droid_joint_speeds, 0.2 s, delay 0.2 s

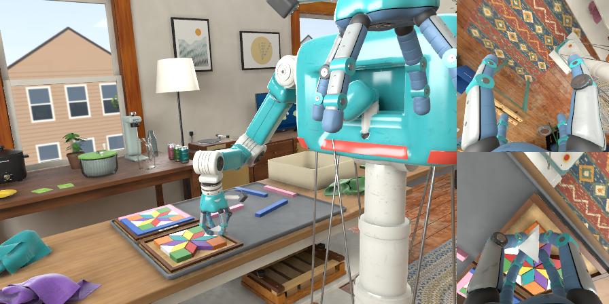R joints 2 38 -21 111 35 -107 33, 263 -359 67, -12 -10 -99, 99 -6 -11, 27, tips 0 -21 123, 19 0 122, 0 19 122, -21 0 123. L joints 86 55 -62 75 -85 105 -52, 498 292 448, 1 1 -100, -1 -100 -1, 126, tips 0 73 123, 73 0 123, 0 -73 123, -73 0 123. Torso joints 589. Base. Camera 804 466 479, -58 -79 -18, -80 60 -7

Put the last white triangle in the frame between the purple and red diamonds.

[0.38, 0.11, -0.46, -0.21, -0.03, 0.19, -0.93, 0.90, 0.000, 0.000, 0.000, 0.005, 0.000, 0.000, 0.000, 0.000, 0.000, 0.000, 0.000, 0.000, 0.00, 0.00, 0.00, 0.00, 0.00, 0.00, 0.00, 0.00, 0.000, 0.000, 0.000, 0.000, 0.000, 0.000, 0.000, 0.000, 0.000, 0.000, 0.000, 0.000, 0.000, 0.000, 0.000, 0.00]
